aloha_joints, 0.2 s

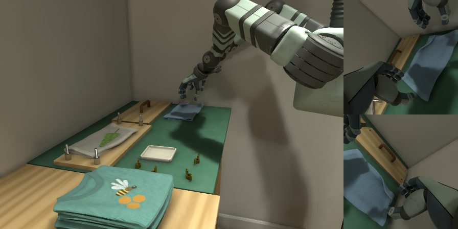R joints 127 11 10 82 0 -8 -25, 648 -197 112, 4 0 -100, 96 28 4, 43, tips 13 11 104, 18 67 105, 3 68 105, -11 68 102. L joints 120 -11 48 80 51 2 7, 578 -37 109, 3 0 -100, -100 -7 -3, 44, tips 12 -11 104, 17 -67 105, 4 -68 105, -10 -68 102. Torso joints 684. Base. Camera -39 856 378, 60 -74 -31, -78 -63 -1
[2.101, -0.186, 0.835, 1.397, 0.892, 0.030, 0.114, 0.55, 0.012, -0.011, 0.104, 0.017, -0.067, 0.105, 0.004, -0.068, 0.105, -0.010, -0.068, 0.102, 2.208, 0.197, 0.167, 1.429, -0.006, -0.145, -0.430, 0.54, 0.013, 0.011, 0.104, 0.018, 0.067, 0.105, 0.003, 0.068, 0.105, -0.011, 0.068, 0.102, 0.684, 0.000, 0.000, 0.000]

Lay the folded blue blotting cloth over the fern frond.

[2.096, -0.185, 0.832, 1.390, 0.888, 0.027, 0.108, 0.55, 0.013, -0.011, 0.104, 0.018, -0.067, 0.105, 0.004, -0.068, 0.105, -0.010, -0.069, 0.102, 2.200, 0.196, 0.169, 1.417, -0.007, -0.150, -0.429, 0.54, 0.013, 0.012, 0.104, 0.018, 0.067, 0.105, 0.003, 0.067, 0.105, -0.011, 0.067, 0.102, 0.684, -0.002, -0.001, -0.007]
